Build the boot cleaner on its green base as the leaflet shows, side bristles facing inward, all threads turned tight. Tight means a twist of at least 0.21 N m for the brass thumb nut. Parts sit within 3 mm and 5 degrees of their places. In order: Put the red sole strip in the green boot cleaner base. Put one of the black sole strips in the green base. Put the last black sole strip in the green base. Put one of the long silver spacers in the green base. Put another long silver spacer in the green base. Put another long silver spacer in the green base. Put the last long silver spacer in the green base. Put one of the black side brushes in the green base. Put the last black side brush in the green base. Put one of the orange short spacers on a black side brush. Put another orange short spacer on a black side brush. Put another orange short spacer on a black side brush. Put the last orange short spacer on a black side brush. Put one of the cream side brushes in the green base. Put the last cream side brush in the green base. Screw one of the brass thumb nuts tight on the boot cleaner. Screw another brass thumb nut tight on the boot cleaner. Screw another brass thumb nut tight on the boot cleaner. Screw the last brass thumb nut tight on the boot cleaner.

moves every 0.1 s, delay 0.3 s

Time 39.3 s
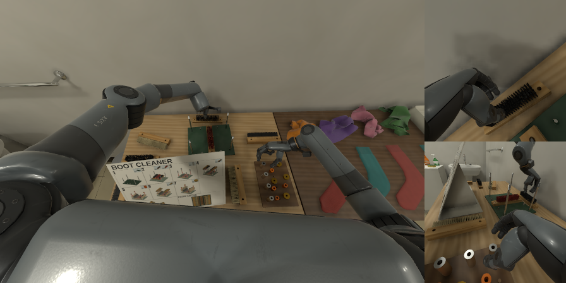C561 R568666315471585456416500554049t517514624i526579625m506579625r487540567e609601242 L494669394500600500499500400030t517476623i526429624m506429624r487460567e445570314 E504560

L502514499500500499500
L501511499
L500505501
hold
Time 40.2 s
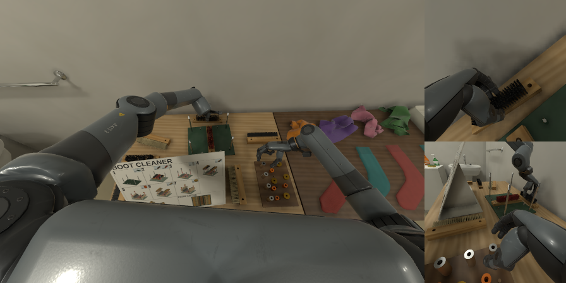C561 R568666315471585456416500554049t517514624i526579625m506579625r487540567e609601242 L497676393503600499499499400031t517477623i526429624m506429624r487460567e450576311 E504560

hold
Lt500499500m500504500
Lt500494499r500500499
Lt502479494i499508498m500508497r500500497
Lt504466487i499514495m500514494
L500496500t504464485i499517494m500516493r500500497
L500488500500498500500i498519494m500518492r500500497
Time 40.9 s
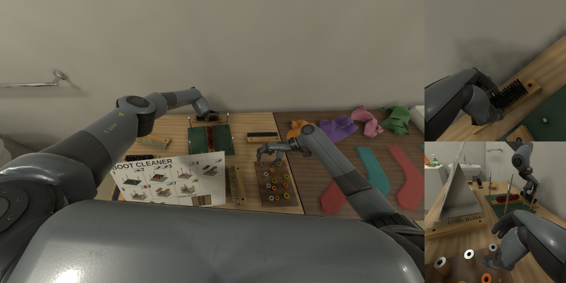C561 R568666315471585456416500554049t517514624i526579625m506579625r487540567e609601242 L497676393502600499499499400027t517476624i525432625m506432625r487460567e450576311 E504560

L500475501500496500500r500500497
L501461500500493500500r500500497
L500452499500491500500r500500497
L500447498500489500500
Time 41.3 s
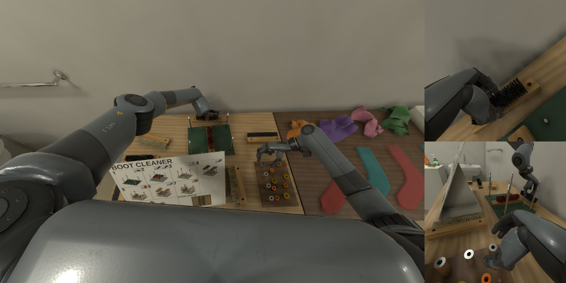C561 R568666315471585456416500554049t517514624i526579625m506579625r487540567e609601241 L497674393502600499500499400023t517472623i525432624m506432624r487460563e449575312 E504560

L499446495500486500500r500499497
L499448492499483500500
L498456489499482500500
L498466486499481500500r500499499
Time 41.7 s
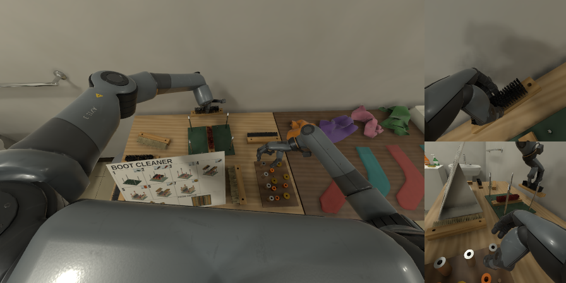C561 R568666315471585456416500554049t517514624i526579625m506579625r487540567e609601242 L497655392503600499513499401023t517472623i525432624m506432624r487460560e442560316 E504560

L497477484500481501500
L496485483500481501500
L496493482499481500500
L496499480499480500500
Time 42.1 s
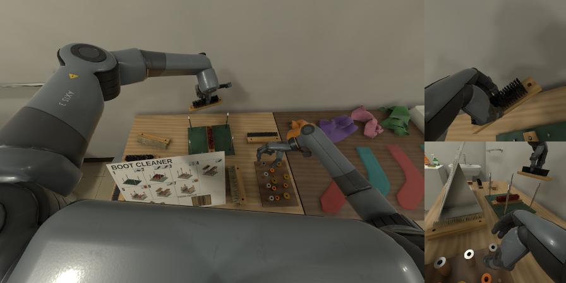C561 R568666315471585456416500554049t517514624i526579625m506579625r487540567e609601242 L496637388503600499537498407023t517472623i525432624m506432624r487459557e439548317 E504560

L496504479500481500500
L496506479500481500500
L495508479499481500500
L495508479499481500500
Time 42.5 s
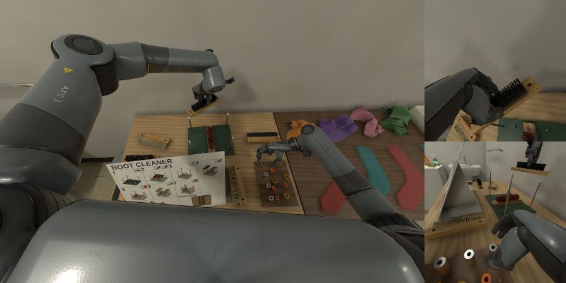C561 R568666315471585456416500554049t517514624i526579625m506579625r487540567e609601242 L494633380502600499562498422023t517472623i525432624m506432624r487458557e440545318 E504560

L495508479500481500500
L496507479500481500500
L496509479499482500500
L496512480499482500500
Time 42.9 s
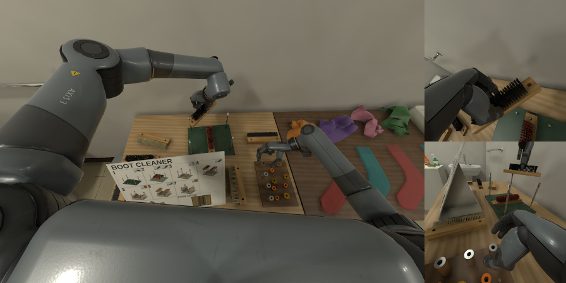C561 R568666315471585456416500554049t517514624i526579625m506579625r487540567e609601242 L492636371502600499582498442023t517472623i525432624m506432624r487458557e442548318 E504560

L495515481500481500500
L495519482500481500500
L496527483499482500500
L496535485499482500500
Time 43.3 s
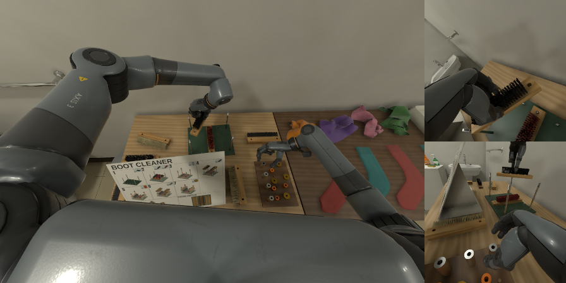C561 R568666315471585456416500554049t517514624i526579625m506579625r487540567e609601242 L490640362502600499594497467023t517472623i525432624m506432624r487458557e443552318 E504560

L498540488500484500500
L499540493500487500500
L499534497500491500500
L499524499500495500500
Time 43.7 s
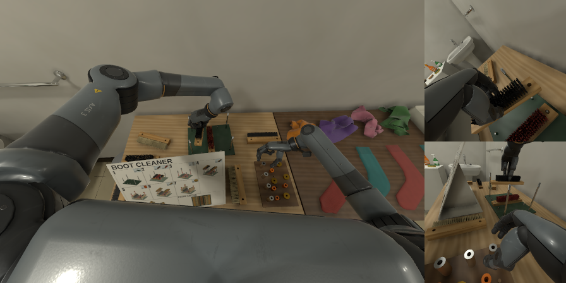C561 R568666315471585456416500554049t517514624i526579625m506579625r487540567e609601242 L488652355503600499600497495023t517472623i525432624m506432624r487458557e446561316 E504560

L500513500
hold
Lt506466486r500499499
hold
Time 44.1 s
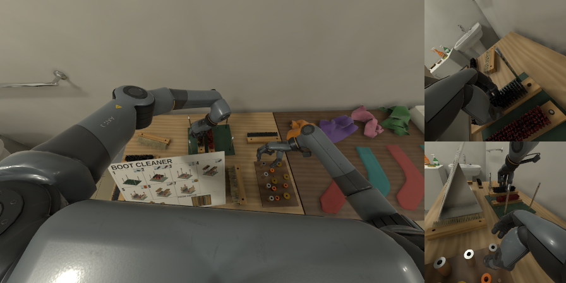C561 R567666315471585456416500554049t517514624i526579625m506579625r487540567e609601241 L488666353502600498599498510023t517472623i525432624m506432624r487458557e452571313 E504560

hold
L501503499500499501500
L502507498
L502509498500500501500
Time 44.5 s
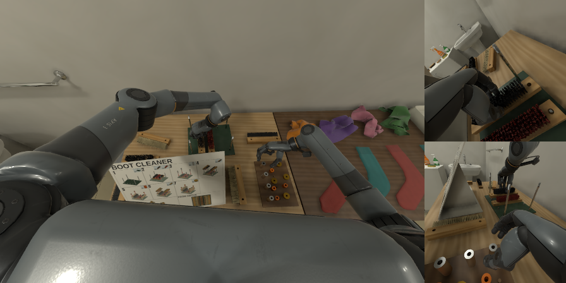C561 R568666315471585456416500554049t517514624i526579625m506579625r487540567e609601242 L488668353503600499599498510023t517472623i525432624m506432624r486457556e452572313 E504560

L501509499
L500510500
L500513500
L500513500t503465485i499518494m500517493
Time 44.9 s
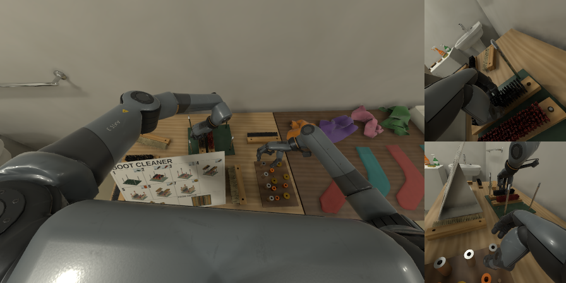C561 R568666315471585456416500554049t517514624i526579625m506579625r487540567e609601242 L488670353501600498599499511023t518472623i525432624m506433624r486457556e455574312 E504560

hold
hold
L499507500
L499501500
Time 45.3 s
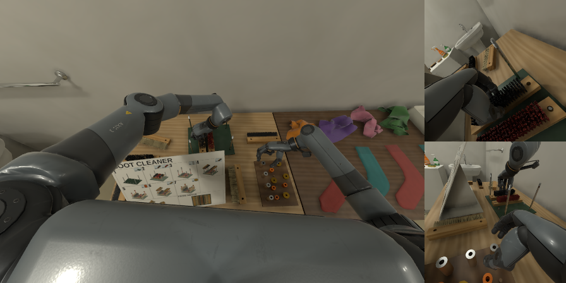C561 R567666316471585456416500554049t517514624i526579625m506579625r487540567e609601243 L489671354501600499599499511023t518472623i525432624m506433623r486457556e456575313 E504560

L500497500
L500493500
L500492499
hold
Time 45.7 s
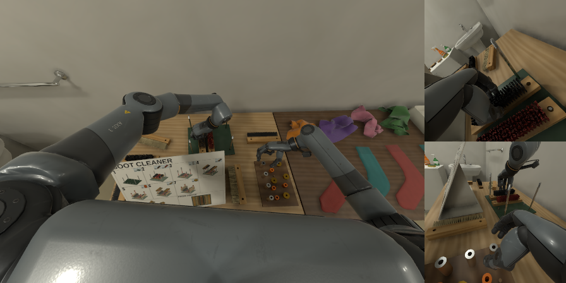C561 R567666316471585456416500554049t517514624i526579625m506579625r487540567e609601242 L488670353501600499599499511023t517472623i525432624m506433623r486457556e455574313 E504560

hold
hold
hold
hold
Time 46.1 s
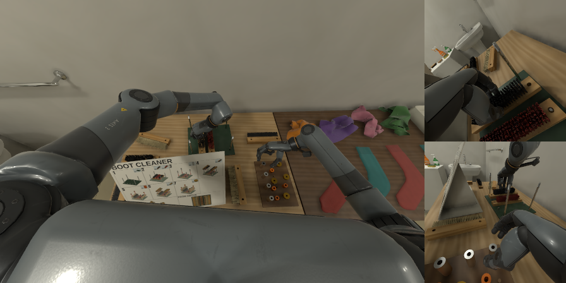C561 R568666315471585456416500554049t517514624i526579625m506579625r487540567e609601242 L488668353501600499599499510023t516472623i525432624m506432624r486457556e454572313 E504560

L500503500
L500507501500501499500
L499509501
L499509500
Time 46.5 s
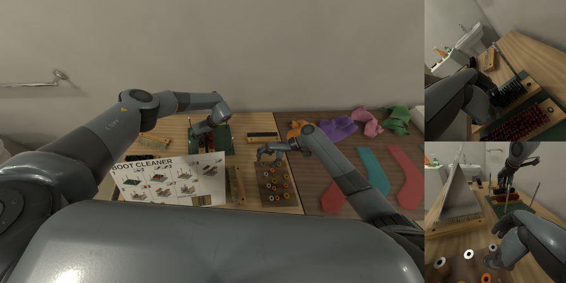C561 R568666315471585456416500554049t517514624i526579625m506579625r487540567e609601241 L489668353501600499599499510023t516472623i525432624m506432624r486457556e454572313 E504560

L500509500
L500508500
hold
hold
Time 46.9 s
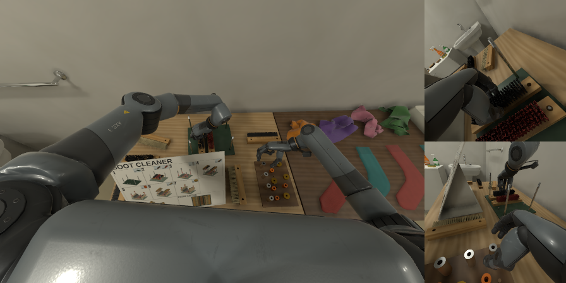C561 R568666315471585456416500554049t517514624i526579625m506579625r487540567e609601242 L488672353502600498600498510023t516472623i525432624m506432624r486457556e455575312 E504560

L500501500
Lt506465485
Lt504473490i499513496m500513495
Lt501490498i500505499m500505499
L500500500t500501500i500499500m500499500
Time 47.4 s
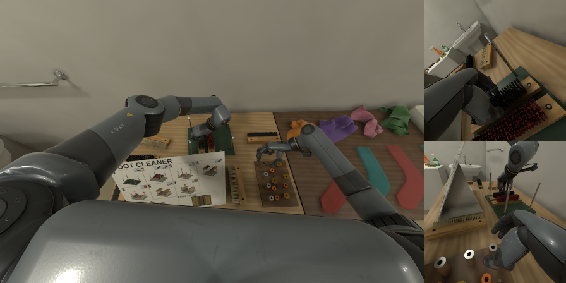C561 R568666315471585456416500554049t517514624i526579625m506579625r487540567e609601242 L489674353502600499600498510024t517472623i525432624m506432624r486457556e456576311 E504560

L500496500t500501500i500499500m500499500
L500492499t500501500i500498500m500498500
L500485500t500501500i500498500m500498500
L500481499499500500500t500501500i500498500
L500483499
L500490499t500503500i500501500r500502504
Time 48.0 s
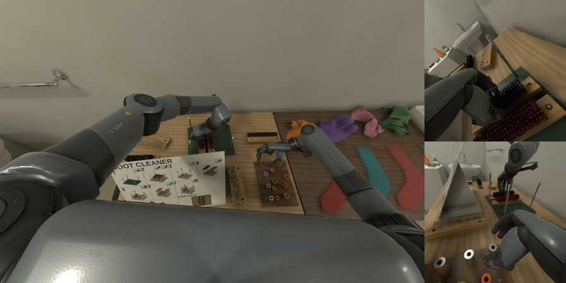C561 R568666315471585456416500554049t517514624i526579625m506579625r487540567e609601241 L488672353502600499600498510028t517475623i526430624m506430624r486457556e455575312 E504560

L500495500t500502500m500501500r500503506
Li500501500r500502507
Lr500501506
Lr500500505
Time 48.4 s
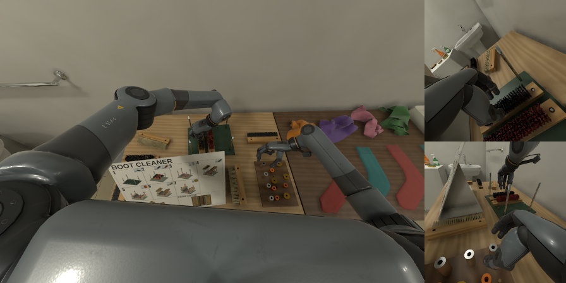C561 R568666315471585456416500554049t517514624i526579625m506579625r487540567e609601242 L489666353502600498600498509031t517476623i526428624m506429624r486458557e452571314 E504560

L500499500t500503500i500497500m500496500
L500492500500498500500t500509500i501491500m500491500
L499484500500496500500t500512500i501488500m500487500
L493474497500492499500
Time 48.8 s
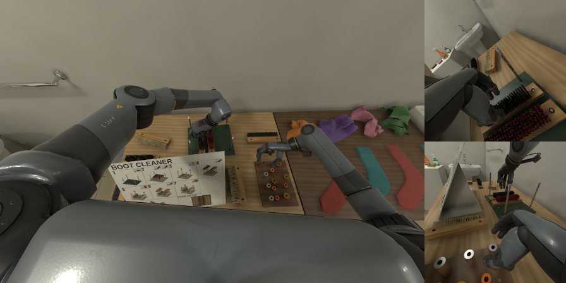C561 R568666315471585456416500554049t517514624i526579625m506579625r487540567e609601242 L488665353502600498600498510031t516477623i526429624m506430624r487460565e452570314 E504560

L485468495501487498500m500495500
L476472492501484498500
L469482489500482498500
L464491487500481498500
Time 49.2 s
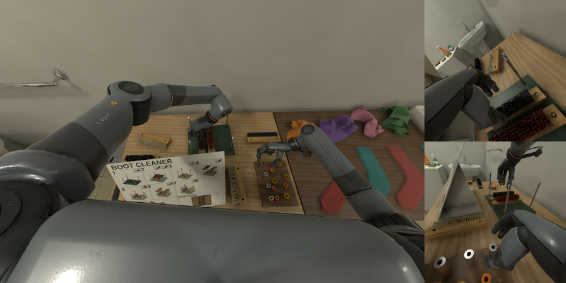C561 R567666315471585456416500554049t517514624i526579625m506579625r487540567e609601242 L487659352503600498599498516053t516488623i527419624m506418624r487460566e448567315 E504560

L462496486501481498500
L461500486501481498500
L461503485501481498500
L460504485501482498500
